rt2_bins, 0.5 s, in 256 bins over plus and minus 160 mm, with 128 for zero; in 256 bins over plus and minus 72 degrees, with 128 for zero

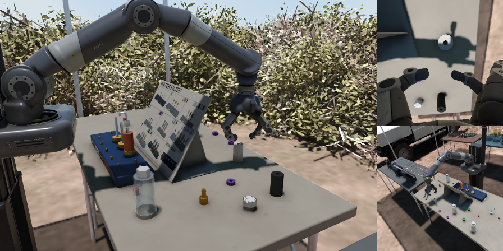R 755 -20 118, -1 1 -100, 100 -1 -1, 48, tips 0 -37 159, 30 122 159, 0 35 160, -30 122 159. Base. Camera 256 -973 518, 27 91 -31, 96 -29 -2

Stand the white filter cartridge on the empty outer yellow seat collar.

0 136 175 108 127 128 136 173 128 128 128 128 128 128 128 128 128 128 128 128 128 128 128
